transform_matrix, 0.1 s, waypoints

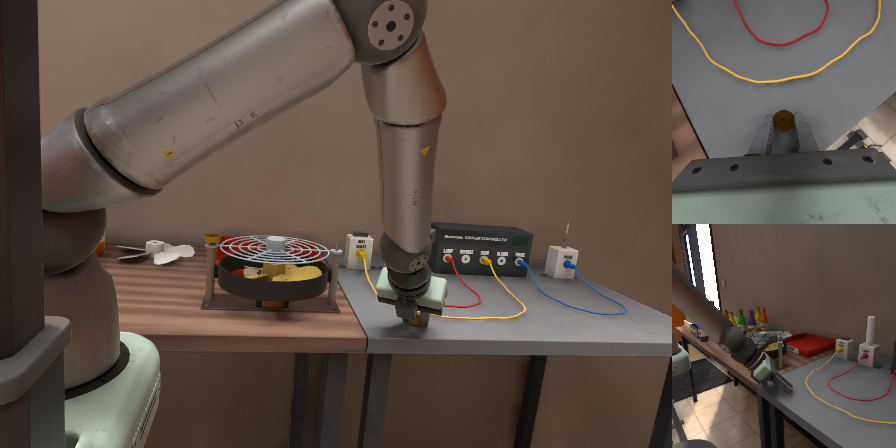R 312 -517 817, 57 -37 -73, -54 -84 0, 25. Base. Camera -460 -207 1130, 97 -18 -18, -17 -98 9
matrix: 0.616 -0.541 0.573 0.312 -0.392 -0.841 -0.372 -0.517 0.683 0.004 -0.730 0.817; gripper: 0.025
base: 0.000 0.000 0.000

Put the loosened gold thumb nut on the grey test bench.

matrix: 0.618 -0.539 0.572 0.312 -0.395 -0.842 -0.367 -0.516 0.680 0.001 -0.733 0.816; gripper: 0.042
base: 0.000 0.001 0.000
